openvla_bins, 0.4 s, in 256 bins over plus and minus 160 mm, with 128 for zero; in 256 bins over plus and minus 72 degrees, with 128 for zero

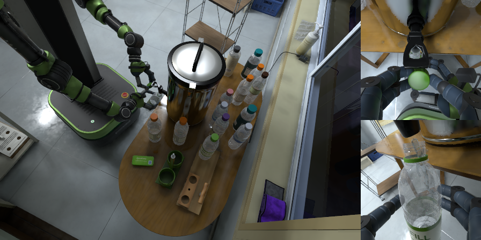R -149 -125 1223, 77 -13 62, 31 93 -18, 50, tips 0 -33 145, 12 33 146, -12 34 146. L -169 -190 1126, 42 66 62, -51 74 -44, 21, tips 0 19 144, 12 -19 146, -12 -19 145. Base. Camera 1435, 9 -47 -88

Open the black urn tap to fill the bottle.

128 128 128 128 128 128 72 128 128 128 128 128 128 128 128 128 128 128 128 128 128 128 13 128 128 128 128 128 128 128 128 128 128 128 128
